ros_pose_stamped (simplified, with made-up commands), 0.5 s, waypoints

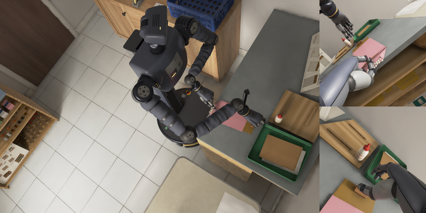R 593 30 878, 0 0 -100, 99 10 0, 39, tips 44 36 122, 25 93 125, 7 87 129, -10 39 77, -21 38 63. L 279 26 793, 22 -4 -97, -97 12 -23, 0, tips 33 -78 94, 29 -110 121, 6 -40 64, -10 -37 59, -22 -38 54. Base. Camera 717 -478 2454, -40 18 -90, 81 53 -25
right_pose: {position: {x: 0.5932, y: 0.0304, z: 0.8783}, orientation: {x: 0.670, y: 0.742, z: 0.003, w: 0.001}}
right_gripper: {position: 0.0391}
right_thumb: {thumb_x: 0.0436, thumb_y: 0.0361, thumb_z: 0.1224}
right_index: {index_x: 0.0247, index_y: 0.0929, index_z: 0.1248}
right_middle: {middle_x: 0.0066, middle_y: 0.0874, middle_z: 0.1290}
right_ring: {ring_x: -0.0097, ring_y: 0.0386, ring_z: 0.0766}
right_little: {little_x: -0.0214, little_y: 0.0382, little_z: 0.0634}
left_pose: {position: {x: 0.2792, y: 0.0260, z: 0.7928}, orientation: {x: -0.658, y: 0.744, z: -0.091, w: 0.070}}
left_gripper: {position: 0.0000}
left_thumb: {thumb_x: 0.0331, thumb_y: -0.0777, thumb_z: 0.0942}
left_index: {index_x: 0.0290, index_y: -0.1100, index_z: 0.1212}
left_middle: {middle_x: 0.0055, middle_y: -0.0404, middle_z: 0.0643}
left_ring: {ring_x: -0.0098, ring_y: -0.0372, ring_z: 0.0589}
left_little: {little_x: -0.0218, little_y: -0.0377, little_z: 0.0544}
base: {forward: 0.0000, left: 0.0000, turn_left: 0.000}

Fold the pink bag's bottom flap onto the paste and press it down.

right_pose: {position: {x: 0.5935, y: 0.0303, z: 0.8779}, orientation: {x: 0.670, y: 0.743, z: 0.002, w: 0.000}}
right_gripper: {position: 0.0277}
right_thumb: {thumb_x: 0.0619, thumb_y: 0.0994, thumb_z: 0.0768}
right_index: {index_x: 0.0266, index_y: 0.1389, index_z: 0.1012}
right_middle: {middle_x: 0.0039, middle_y: 0.1463, middle_z: 0.1091}
right_ring: {ring_x: -0.0168, ring_y: 0.1386, ring_z: 0.1042}
right_little: {little_x: -0.0412, little_y: 0.1135, little_z: 0.0931}
left_pose: {position: {x: 0.2775, y: 0.0269, z: 0.7882}, orientation: {x: -0.658, y: 0.746, z: -0.079, w: 0.064}}
left_thumb: {thumb_x: 0.0333, thumb_y: -0.0775, thumb_z: 0.0951}
left_index: {index_x: 0.0287, index_y: -0.1004, index_z: 0.1241}
left_middle: {middle_x: 0.0054, middle_y: -0.0397, middle_z: 0.0643}
left_ring: {ring_x: -0.0097, ring_y: -0.0377, ring_z: 0.0582}
left_little: {little_x: -0.0215, little_y: -0.0378, little_z: 0.0543}
base: {forward: -0.0001, left: 0.0000, turn_left: 0.000}
